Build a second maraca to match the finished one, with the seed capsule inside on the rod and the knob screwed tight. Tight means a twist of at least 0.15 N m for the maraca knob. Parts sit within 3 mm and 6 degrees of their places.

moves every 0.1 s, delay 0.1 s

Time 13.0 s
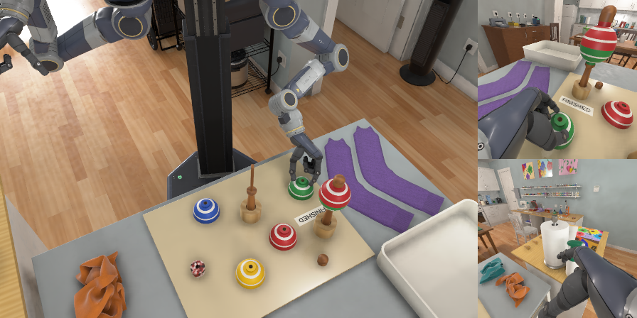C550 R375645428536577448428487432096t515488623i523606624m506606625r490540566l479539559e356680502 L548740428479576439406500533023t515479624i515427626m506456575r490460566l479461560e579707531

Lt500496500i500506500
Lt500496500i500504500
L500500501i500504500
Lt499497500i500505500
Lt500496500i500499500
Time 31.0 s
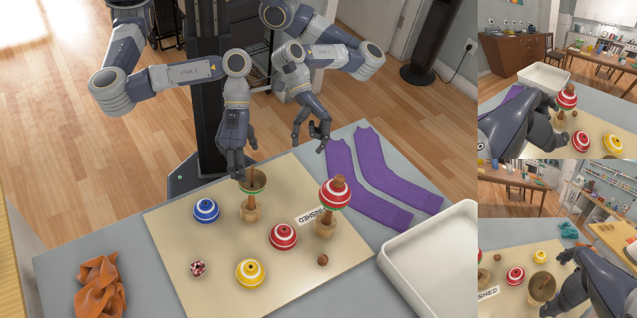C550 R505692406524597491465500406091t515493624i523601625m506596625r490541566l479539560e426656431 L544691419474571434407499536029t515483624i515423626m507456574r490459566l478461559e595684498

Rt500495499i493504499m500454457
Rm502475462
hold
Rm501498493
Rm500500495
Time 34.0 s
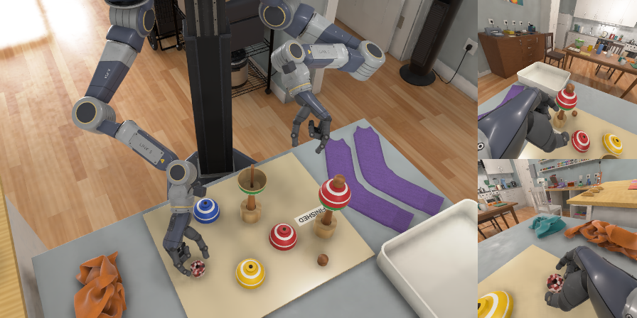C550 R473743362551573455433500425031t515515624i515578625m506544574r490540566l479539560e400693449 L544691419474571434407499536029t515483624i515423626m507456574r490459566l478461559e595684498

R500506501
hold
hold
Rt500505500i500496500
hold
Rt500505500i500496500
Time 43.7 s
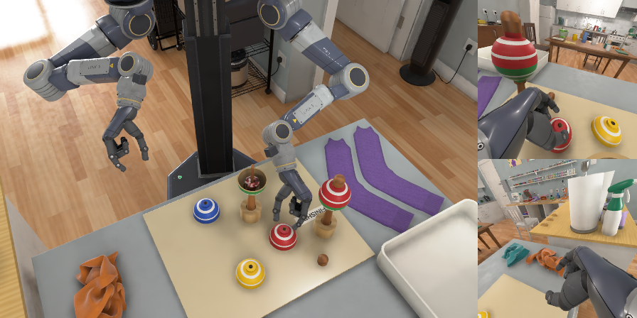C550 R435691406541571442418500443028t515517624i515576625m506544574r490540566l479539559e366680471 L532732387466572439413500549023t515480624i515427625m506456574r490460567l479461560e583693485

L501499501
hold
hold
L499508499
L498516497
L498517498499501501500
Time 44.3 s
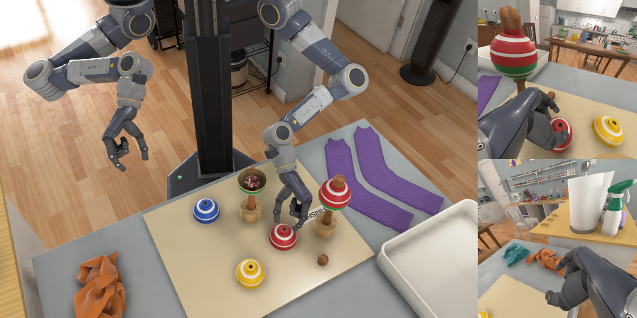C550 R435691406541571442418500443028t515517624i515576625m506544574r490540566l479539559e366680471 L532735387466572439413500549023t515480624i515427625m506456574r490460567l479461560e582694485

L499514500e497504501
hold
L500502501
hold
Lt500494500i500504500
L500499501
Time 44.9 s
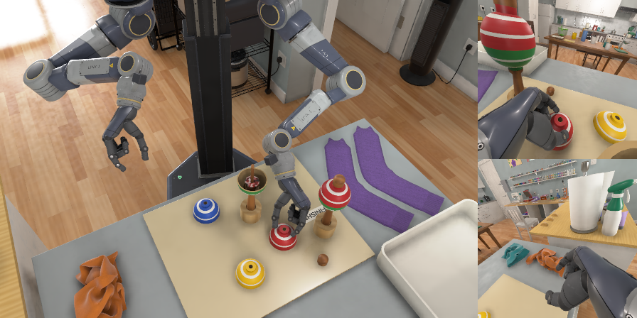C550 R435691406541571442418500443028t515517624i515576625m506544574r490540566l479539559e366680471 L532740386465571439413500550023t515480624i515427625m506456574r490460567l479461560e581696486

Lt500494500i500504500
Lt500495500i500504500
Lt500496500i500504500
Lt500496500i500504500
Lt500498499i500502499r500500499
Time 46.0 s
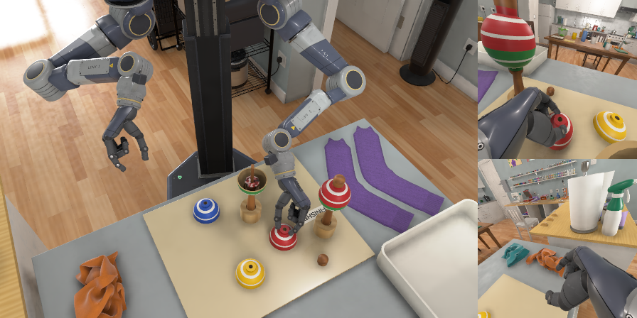C550 R435691406541571442418500443028t515517624i515576625m506544574r490540566l479539559e366680471 L532739386465571439413500550011t515470624i516433625m506456570r490460562l479461556e581696486

Lm500500497
Lm500500497r500499498l500499499
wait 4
Rt500499500i500502501m500500501
Rt500493501i502509502m499501512
Rt500483501i504519501m498514535
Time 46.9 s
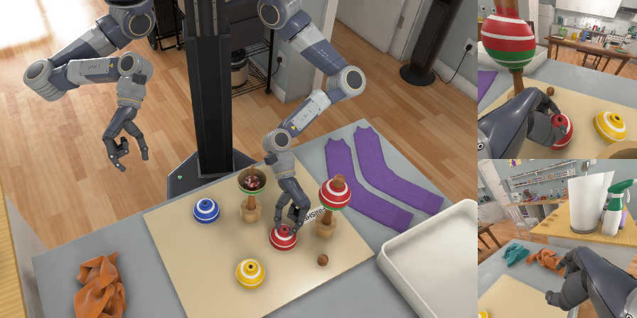C550 R435691406541571442418500443030t515516624i515578626m506543575r490540566l479539559e366680471 L532739386465571439413500550011t515471624i516434625m507456566r490459559l479459554e581696486

Rt500476499i506520499m499537546
Rt501478497i506517498m501557536
Ri505511498m502547516
Rt500494499m501528503
Rm500510499
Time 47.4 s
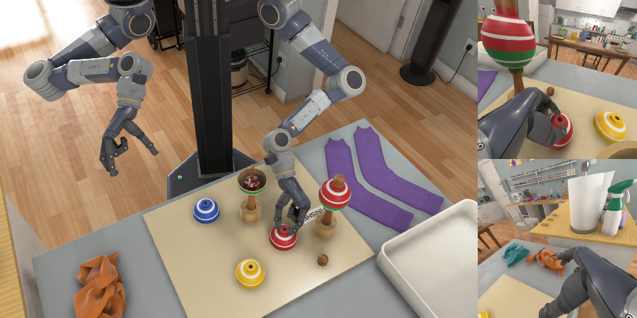C550 R435691406541571442418500443096t515489623i523605625m506600626r490540566l479539559e366680471 L532739386465571439413500550011t515471624i516434625m507456566r490459559l479459554e581696486

hold
Rt500512502i500493501m500493500
Rt500515502i500488501m500488500 L500499500
Rt500514501i500487500m500488500 L500497500
Rt500510500i500490500m500489500 L500493501
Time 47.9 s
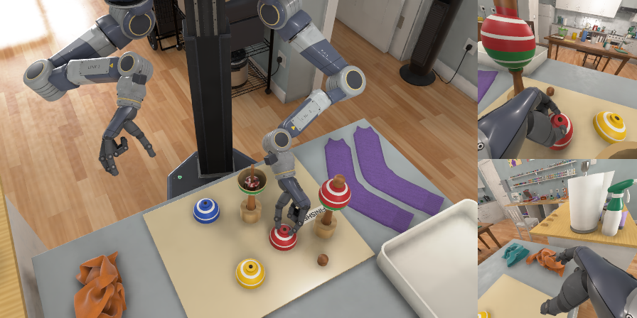C550 R435691406541571442418500443081t515500625i523595626m506597626r490540566l479539559e366680471 L532739386465571439413500550011t515471624i515434625m507456566r490459559l479459554e581696486

Rt500509500i500489500m500488500 L500486501t501495499i500505499
Rt500511500i500488500m500488500 L500476501
Rt500511500i500489500m500488500 L499467499500501500500e507484491
Rt500500499i500501500m500499500 L496459497500502500500e508479487
Rt500504499i500498500m500497499r500500499l500500499 L492454494500503500500e505478483
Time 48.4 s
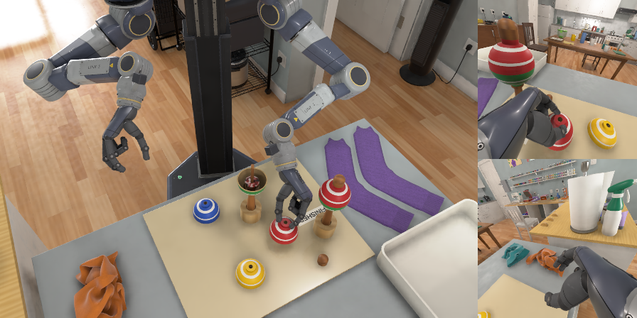C550 R435691406541571442418500443048t515515625i523578626m506579626r490540566l479539559e366680471 L531727386464571439414500551010t515470624i515434625m507456566r490459559l479459554e583692484

Ri500497500m500497500r499500500l500500501 L487453492500504500500e501478480
Rt500504500r499500500 L484452491500503500500t500494499i501506499e497477477
Rt500503500m500498500r500501500l500500501 L482452492500503500500t500495499i501505499e495476476
Rt500501501r501500500 L481453494500503500500r499499499l500500499e494475477
Rt500503500i500497500m500498500l500500499 L481453498500503500500e494475479
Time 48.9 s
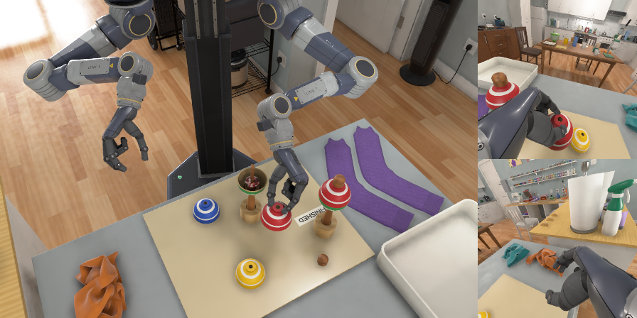C550 R435691406541571442418500443043t515518624i523576626m506576625r490540566l479539560e366680471 L523702381461571442417500555010t515470624i515434625m507456566r490459559l479459554e583680473

Rt500499500i500499500m501500500l500499500 L482452504499503500500e495476483
Rt500499500 L484454512499504500500e495478487
Rt500499500i500501500 L486457521500504500500e499480492
L489463531500503500500t500494499i501506498e501482496
L490473538500503500500e503488500
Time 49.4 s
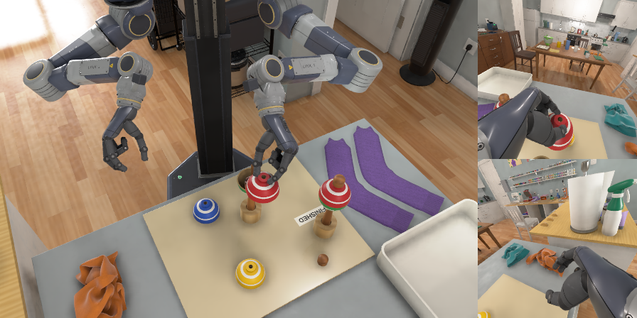C550 R435691406541571442418500443042t515518624i523575626m507576625r491540566l478539560e366680471 L514677387457571444420500561010t515470624i515434625m507456566r490458558l478459553e581667465

L490487543500503500500t500493498i501507498m500499499e504495503
L491502538500503500500t501491498i501508498m500499498r500499499l500500499e504503505
L494517523500502500500t501490498i501509498r500499498l500499499e503511506
L497525510500501500500t500492498i501508498m500500498l500499499e503515507
L499524503500501500500t500496499i501505499m500500499
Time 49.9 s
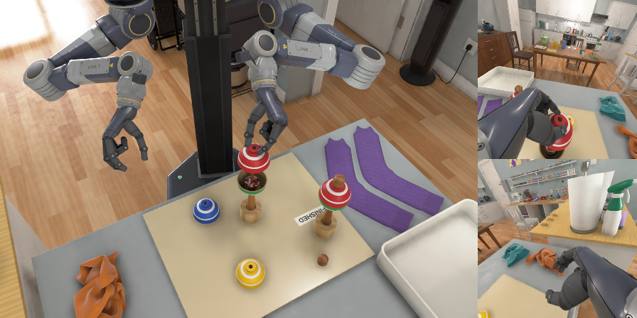C550 R435691406541571442418500443042t515518624i523575626m507576625r491540566l478539560e366680471 L510677404455571446423501564010t515470624i515434625m507455564r490457557l478459552e583666466

L500521502m500500501r500500501l501500500
L500520502l501501501
L500516502t500495499i500505499m500500502r500501501
L500508501
hold
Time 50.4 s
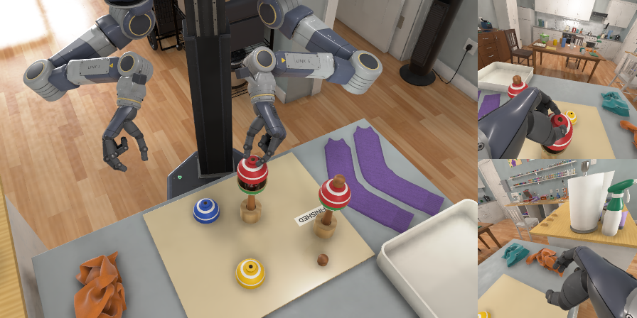C550 R435691406541571442418500443042t515518624i523575626m507576625r491540566l478539560e366680471 L509688405455571446424500565011t515470624i515434625m507455565r490458558l479459553e584673470

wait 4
R501500501 L501499501
hold
L501499501
hold
hold
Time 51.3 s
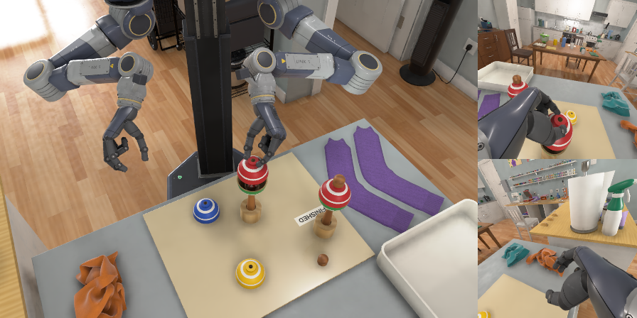C550 R435692406541571442418500443042t515518624i523575626m507576625r491540566l478539560e366681471 L510688405455571446424500565010t515470624i515434625m507455565r490458558l479459553e584673470

L500501503498500501500e501499502
L500504504496500501500
L500505503
L500505502
L500506501
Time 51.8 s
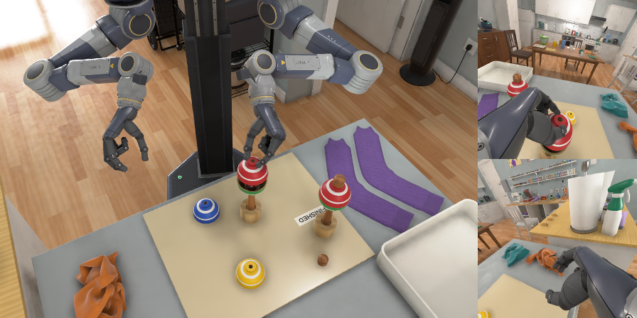C550 R435692406541571442418500443042t515518624i523575626m507576625r491540566l478539560e366681471 L509689405454569444424502565010t515470624i515434625m507455565r490458558l479459553e584674472

L500507501
L500509502
L500509502
L500509501
L500509501
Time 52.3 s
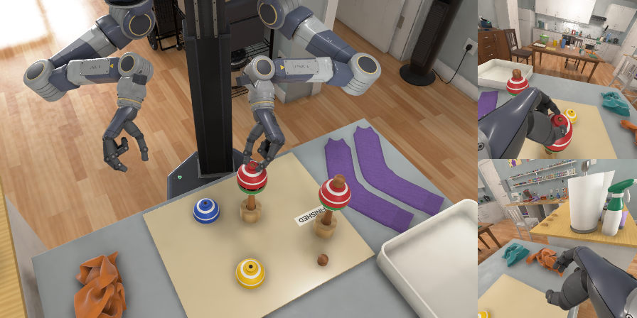C550 R435692406541571442418500443042t515518624i523575626m507576625r491540566l478539560e366681471 L509694405454569444424502565010t515470624i515434625m507455565r490458558l479459553e584677473

hold
hold
L500500501
Le501497499
hold
hold
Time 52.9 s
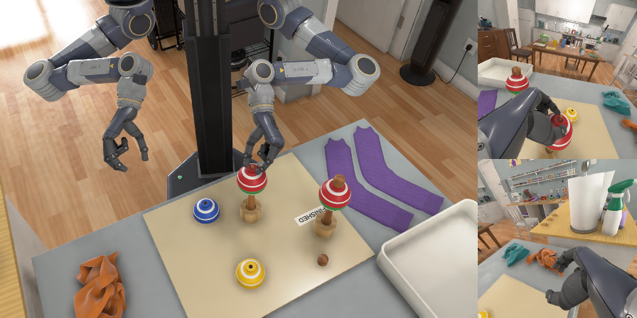C550 R435692406541571442418500443042t515518624i523575626m507576625r491540566l478539560e366681471 L509696405454569444424502565010t515470624i515434625m507455565r490458558l479459553e584678474

Lt500497499i501504499
Lt500499500i500501500
Lt500501500i500499500
Lt500502500i500498500
Lt500503500i500497500
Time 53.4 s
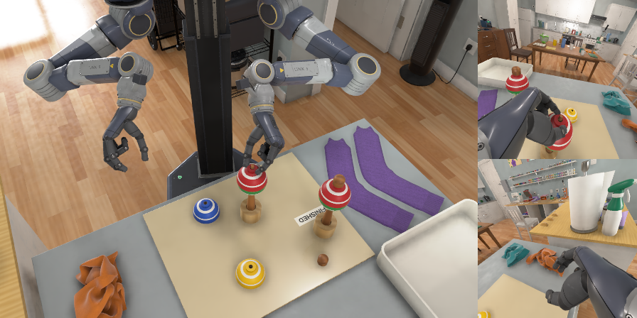C550 R435692406541571442418500443042t515518624i523575626m507576625r491540566l478539560e366681471 L509696405454569444424502565012t515471625i515433625m507455565r490458558l479459553e585678474

Lt500504500i500496500
Lt500507500i500496500m500501504r500500502l500501502
Li500497500m500501505r500500504
Lm500500506r500501504l500501505
Lt500501500m500500505r500500503
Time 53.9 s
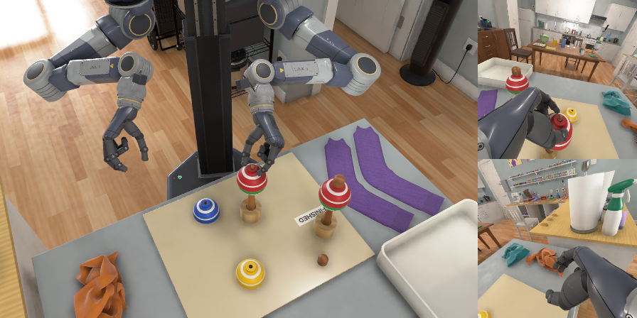C550 R435692406541571442418500443042t515518624i523575626m507576625r491540566l478539560e366681471 L509696405454569444424502565021t515478625i515428625m507456569r490458560l478460554e585678474

L501497502r500500502l501501504
L506486508r500500502l500500502
L511473514r500500502l500500501e508489505
L513467517l500500501e511485506
L512469516r500501501e511485506
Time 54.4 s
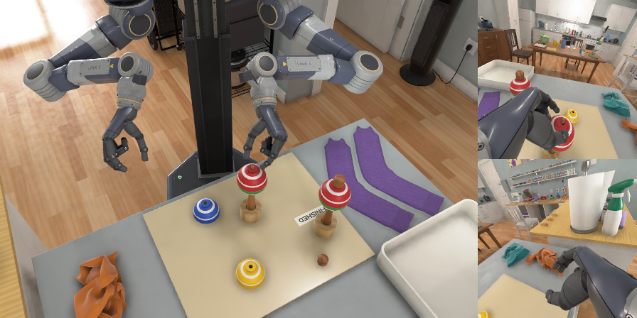C550 R435692406541571442418500443042t515518624i523575626m507576625r491540566l478539560e366680471 L512690408454569444424502565022t515479625i515428625m507456574r490459564l478461559e587676475

L507482511r500501501
L502494504
hold
hold
Li500499500
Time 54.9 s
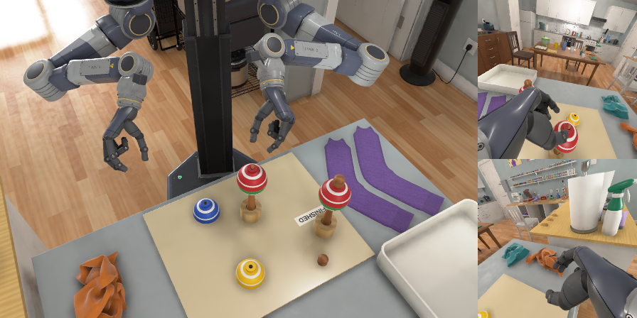C550 R435692406541571442418500443042t515518624i523575626m507576625r491540566l478539560e366680471 L515682412454569444424502565022t515479625i515428625m507456574r490460566l478461560e589671476

Lt500503501i500495501m499500505
Lt500513502i502486502m499496522
Lt500524500i506475500m498474543
Lt500527498i507475498m499451543
Lt500520497i506483498m501444527
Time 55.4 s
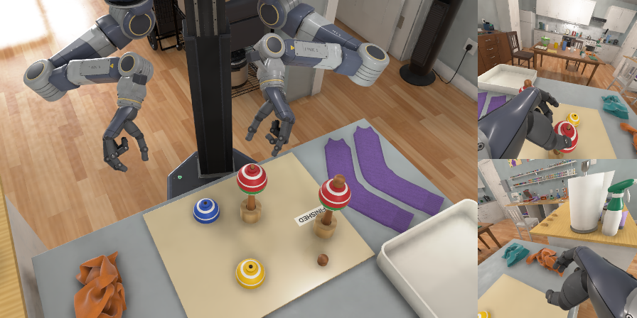C550 R435692406541571442418500443042t515518624i523575626m507576625r491540566l478539560e366680471 L515682412454569444424502565057t515497626i519407627m504444609r490460566l478461560e589671476

Li503491498m502465507
Lm502482500
hold
R502500502t500501500i500499500 L501500500t500496501i500505501m500506500
R513507504m499499500 L509502490501499499500t500489501i500512501m500512500
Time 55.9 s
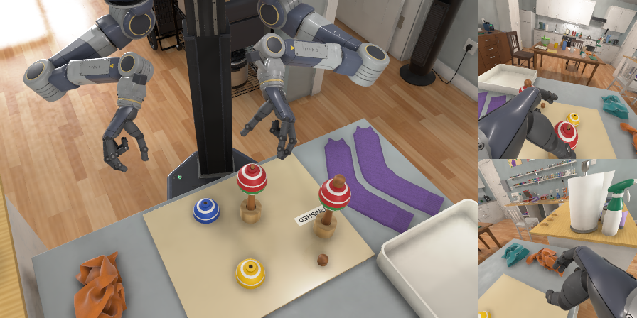C550 R435692406541571442418500443042t515518624i523575626m507576625r491540566l478539560e366680471 L515682412454569444424502565096t515512623i523395624m507395625r490460566l478461560e589671476

R525515506e517507479 L517505478503498498500t500486501i500512500m500512500
R535522507m500499500e527510471 L523508467507496497500t500488500m500512500e501492498
R541526509e535515470 L524511460510494496500t500489500i501508499m500512500e496487488
R544529511e540518473 L521514457511493495500t500488500i501512500m500512500e489487480
R545529512499500499500e542519478 L517517455512493494500t500487500i500513500m500512500e483488474
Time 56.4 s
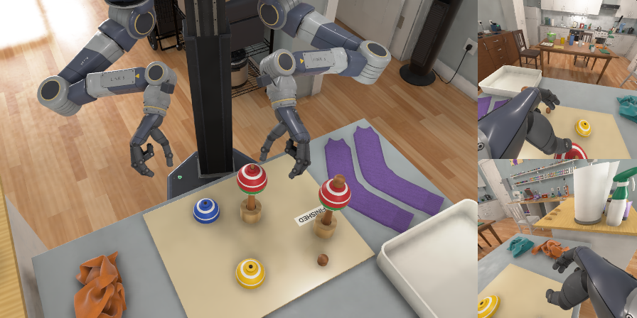C550 R451702409541571442418500443040t515519624i523574626m506575625r491540566l478539560e377685460 L525687396462578450419499559064t515493624i524412625m506415625r490460566l478461560e589669475

R545529513496499497500e541527490 L512520454512493493500t500490500i500511500m500505500e477490470
R544529513494498496500e539539507 L509523454512493493500t500498500i500505500m500505500e471492468
R544530512494498495500e537545520 L507527456512493494500t500498500i500504500e466494468
R544530510494498495500e535543528 L505530458512493494500i500501500m500502500e461495468
R543529507494498495500e533537531 L505532461511493494500t501493499i500503500m500503499r500500499l501500498
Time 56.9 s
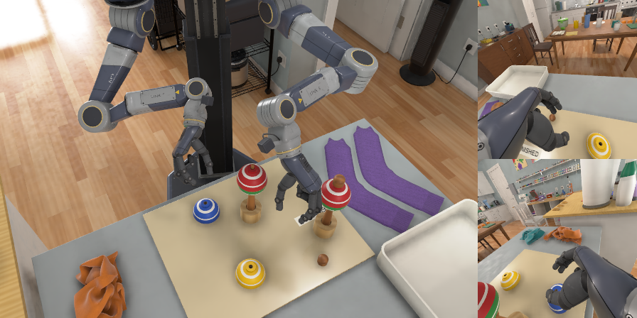C550 R476718414546563438419500441040t515519624i523574626m507575625r491540566l478539560e399703458 L532700371477591466412496548043t515483625i524425625m506425625r490460566l478461560e576663460

R541527504494498495500e531531531 L506533465511494494500t500499500i500501500m500501500r500500501l501500500
R539525500494498496500e529522524 L510535473511494494500r500500501
R537523496495498496500e527510508 L514537481510494494500t500502500i500499500r500500501l500500501
R534517490495498496500e524499493 L522536493510494494500m500499500
R529509483496498496500e521495489 L531532508511493493500
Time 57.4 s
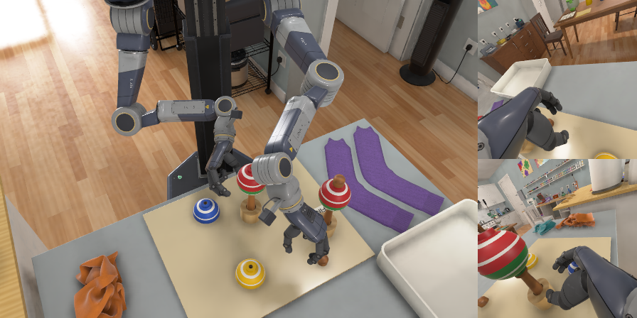C550 R499732414552553433421500438040t515519624i523574626m507575625r491540566l478539560e417717470 L538720356489598484407496537040t515481624i524426625m506426625r490460566l479461560e552664447

R522502480496499497500e517497494 L536526520512493493500
R516499482497499497500e513499496 L536519527512494494500
R510498487 L529518524508495496500
L516522514504497497500
L505520507
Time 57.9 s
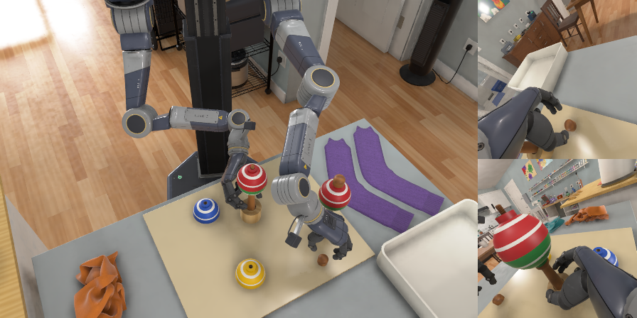C550 R508734406556547432422500437040t515519624i523574626m507575625r491540566l478539560e425716467 L556733366500600502403499526040t515481624i524426625m506426625r490460566l479461560e551668448

L499509503
hold
hold
hold
hold
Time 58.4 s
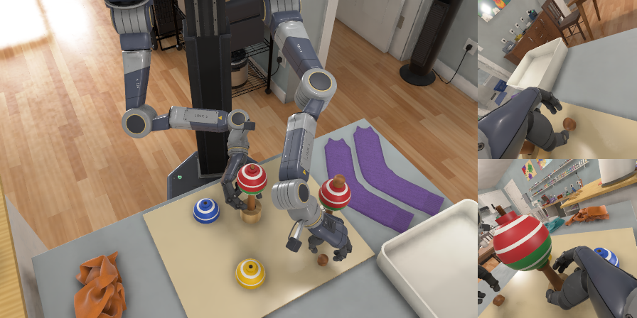C550 R508734405556547432423500437040t515519624i523574626m507575625r491540566l478539560e425715466 L556737367501600503403500525040t515481624i524426625m506426625r490460566l479461560e549671448

hold
R499500500
L498498502
R499499500
hold
L500499501
L500501501
L500507502
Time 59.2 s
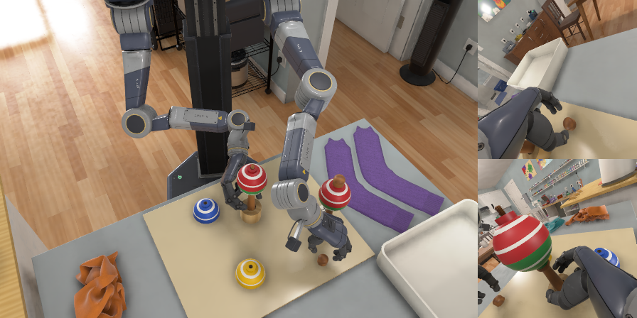C550 R508734405556547432423500437040t515519624i523574626m507575625r491540566l478539560e425715466 L556737367501600503403500525040t515481624i524426625m506426625r490460566l479461560e549671448

L500514503500501500500
L500517502
L499517502
L499515502
R499500502 L500510502
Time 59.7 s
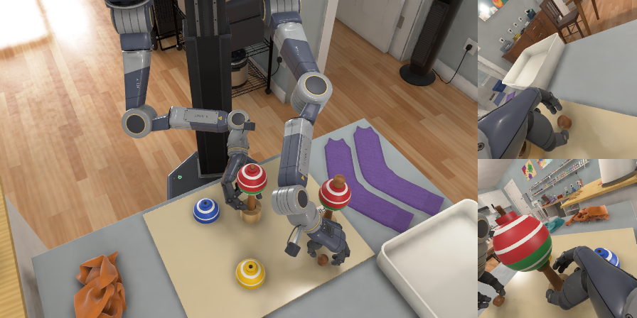C550 R508734405556547432423500437040t515519624i523574626m507575625r491540566l478539560e425715466 L556744367501600503404500526040t515481624i524426625m506426625r490460566l479461560e547674448

L500505502
hold
hold
Rt500504500i500495500m500496500 Lt500496500i500504500m500504500
Rt500505500i500494500m500495500 Lt500495500i500505500
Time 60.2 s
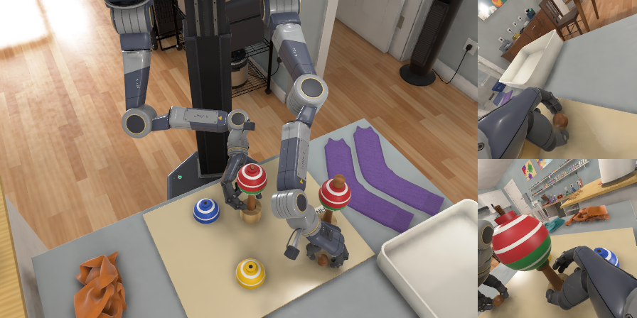C550 R508734405556547432423500437040t515519624i523574626m507575625r491540566l478539560e425715466 L556748367501600503404500526040t515481624i524426625m506426625r490460566l479461560e545675448

Rt500505500i500494500m500495500 Lm500505500
Rt500504500i500494500m500495500 Lt500496500i500505500m500505500
Rt500504500i500494500m500495500 Lt500497500i500504500m500505500
Rt500504500i500494500m500495500 Lt500497500i500505500m500505500
Rt500505500i500494500m500495500 Lt500497500i500505500m500505500
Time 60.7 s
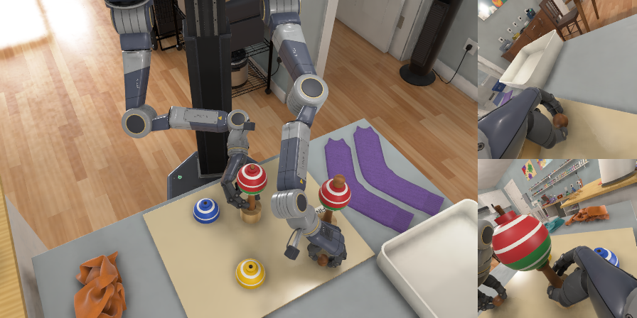C550 R508734405556547432423500437024t515526624i523564626m507566625r491540566l478539560e425715466 L556748367501600503403500526026t515474624i524434625m506434625r490460566l479461560e545675448

Rt500505500i500494500m500495500 Lt500496500i500505500m500505500
Rt499500500i500499499m500495500 Lt500501500i499500500m500502500
Rt500507498i499495498m500497499l501501499 Lt500493499i499503499m500502499r500500499l500500499
Rt501515496i499492497m499495497r500500497l501501498 Lt501486496i499506498m500505497r500500497l501500497
Rt502521494i498489497m499493496l501500497 Lt501483495i499507498m500506497
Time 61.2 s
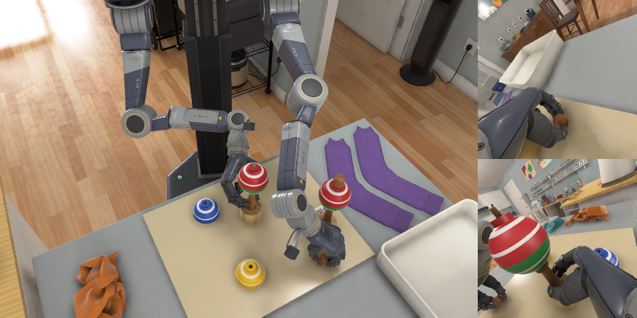C550 R508734405556547432422500437019t515528625i524561626m507563626r491540566l479539559e425715466 L556748367501600503404500526022t515473624i523436625m506437625r490460566l479461559e545675448

Rm499492496r500500497l501500497 Lt501488497i499506498m500505498r500500497l501499497
Rm500491497r500500497 Lt501488497i499508498m499507498r500500497l501500497
Rt502519494i498488496l500500498 Lr500500497
Rr499500497l500500498 Lr500500497l500500498
hold
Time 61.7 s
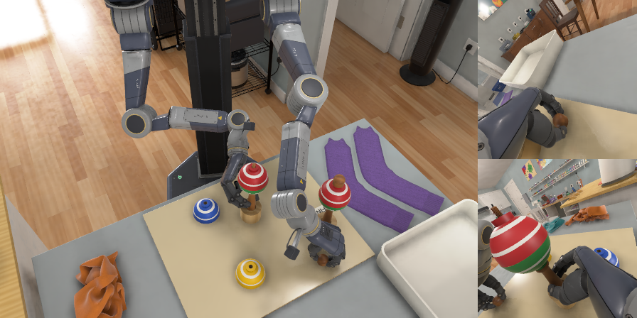C550 R508734405556547432422500437017t515529625i523560626m507562625r491540561l479539555e425715466 L556748367501600503403500526020t515472624i524437625m506438625r490460561l480461555e545675448

Rr500500497l500501498 Li499507498m500506498r500499497l500499498
hold
Le495507502
Rr500501498l500501498 L499499501r499499498l500499499e493511504
Lt501487497i499508498e492509503
Ll500499499e492508502
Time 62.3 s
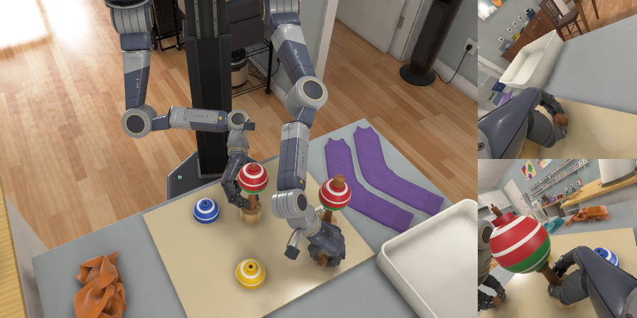C550 R508734405556547432422500437017t515529625i523560626m507562625r491540558l479540552e425715466 L556747367501600503403500526020t515472624i524437625m506438625r490459557l479460552e544678449

Rr499502499l500501499 Lr500498499l500499499e492508502
Le492507502
Le491507502
Le491506502
Le491506502
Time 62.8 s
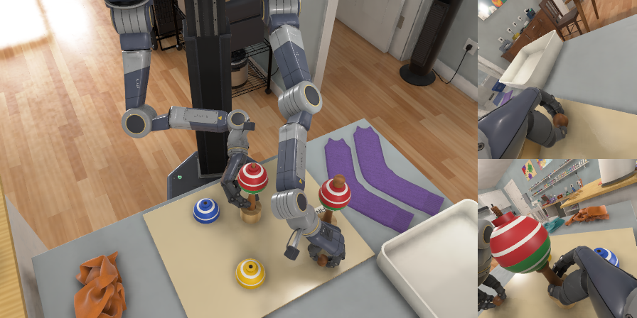C550 R508734405556547432422500437017t515529625i523560626m507562625r490542556l478542551e425715466 L556748367501600503404500526020t515472624i524437626m506438625r490457556l478458551e541683450

Le491505502
Le489503501
Le489503501
Le489502501
Le489501501
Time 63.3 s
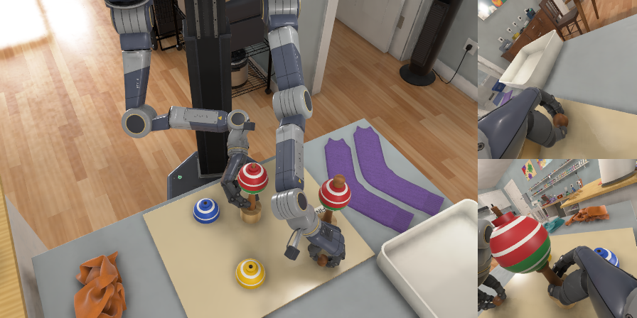C550 R508734405556547432422500437017t515529625i523560626m507562625r490542556l478542551e425715466 L556748367501600503404500526020t515472624i524437626m506438625r490457556l478458551e536686452

Le489500500
L500499502e490501500
Le490500500
Le489498499
Le489497499
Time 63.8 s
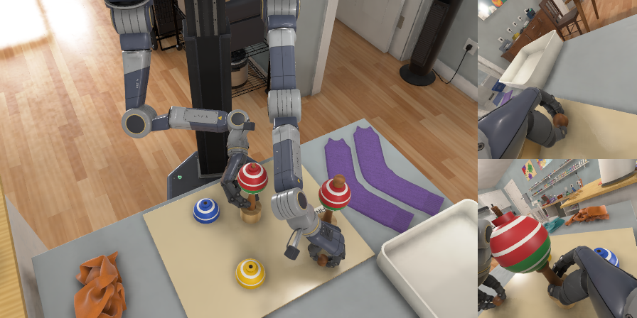C550 R508734405556547432422500437017t515529625i523560626m507562625r490542556l478542551e425716466 L556748367501600503404500526020t515472624i524437626m506438625r490457556l478458551e531688452

Lt502486496e490497499
Le491496498
Le491495498
Le491494498
Le491494498
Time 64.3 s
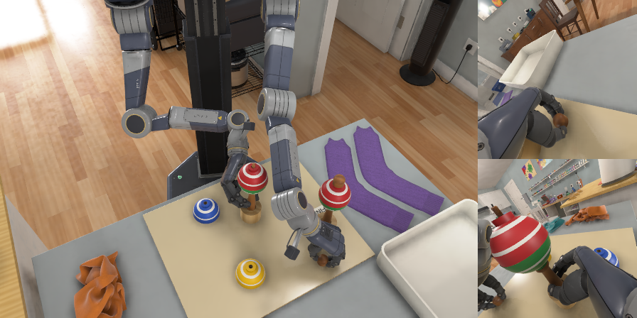C550 R508734405556547432422500437017t515529625i523560626m507562625r490542556l478542551e425716466 L556748367501600503404500526019t515472624i524437626m506438625r490457556l478458551e525687452

L499498502
L499495502e495496499
L500489502e495496499
L498478500
L494469497
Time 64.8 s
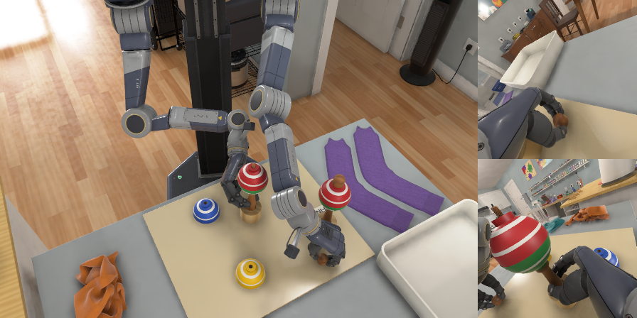C550 R508734405556547432422500437017t515529625i523560626m507562625r490542556l478542551e425715466 L556746367501600503404500526019t515472624i524437626m506438625r490457556l478458551e521686452

L485462493
L477459492
L472456497
L471455505
L472455513t502486496i498509497m500507497
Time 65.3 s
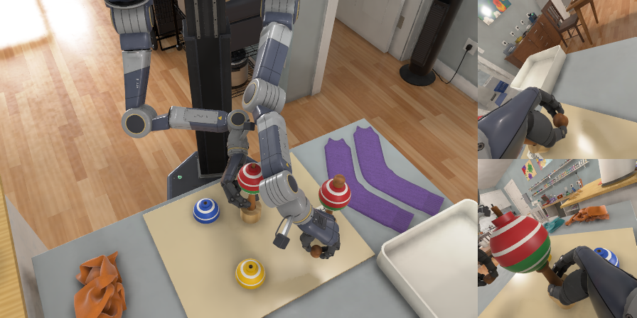C550 R508734405556547432423500437017t515529625i523560626m507562625r490542556l478542551e425715466 L547726364501600503403500526019t515472624i524437626m506438625r490457556l478458551e515678449

L473456519t503484496i498510497e471498508
L474458524t503482495i498511496m500508496e469498510
L475460528
L475462531500496500500
L475465534500492500500m500507497
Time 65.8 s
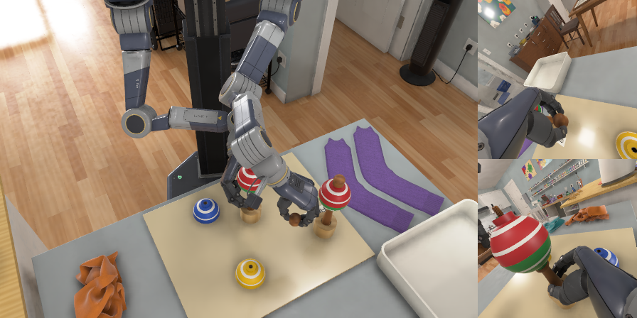C550 R508734405556547432422500437017t515529625i523560626m507562625r490542556l478542551e425716466 L533702374501600502404500526019t516472624i524437625m506438625r490457556l478458551e500678454

L475468536500487500500e479491508
L475471537500483500500e474484509
L474475538500481500500e472483512
L474480539500481500500e468480517
L475488535500483500500e466477521
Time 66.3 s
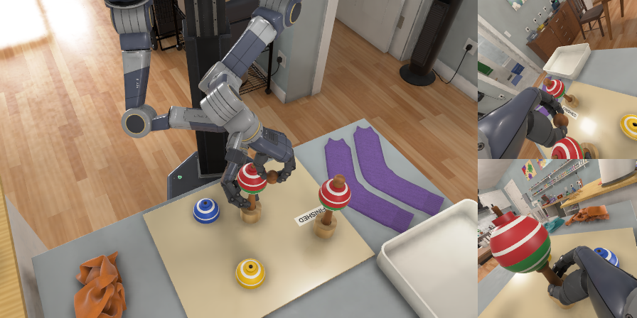C550 R508734405556547432423500437017t515529625i523560626m507562625r490542556l478542551e425715466 L519686393500600501400500502019t516472624i524437625m506438625r490457556l478458551e486674461

L479498529501486499500e469478523
L488510518501489499500e481486515
L495516507500492500500e492494507
L500511501500495500500t501484496i498509497m500505498e499498501
Lt501487497i498507498m500504499e501499499
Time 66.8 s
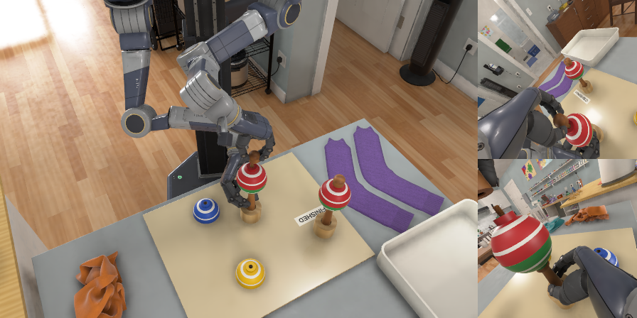C550 R508734405556547432423500437017t515529625i523560626m507562625r490542556l478542551e425715466 L510687406499600501403500478019t516472624i524437625m506438625r490457556l478458551e473666471

L501500501
hold
hold
hold
L501500501
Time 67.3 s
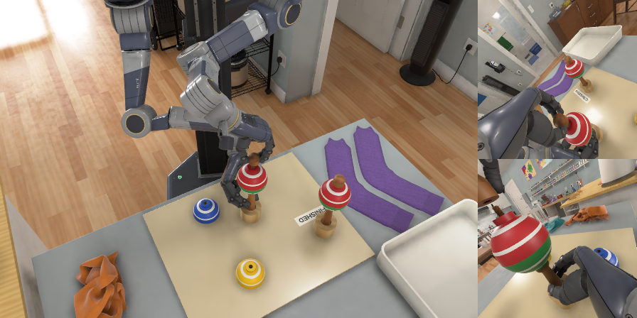C550 R508734405556547432423500437017t515529625i523560626m507562625r490542556l478542551e425715466 L510688405500600501403500476020t515472624i523437626m507438625r490457556l478458551e473666471

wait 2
L501500501
L500502501499500499500e498498502
L498504502498500499500e496499504
L498504502e496498504
L500505501e497496503
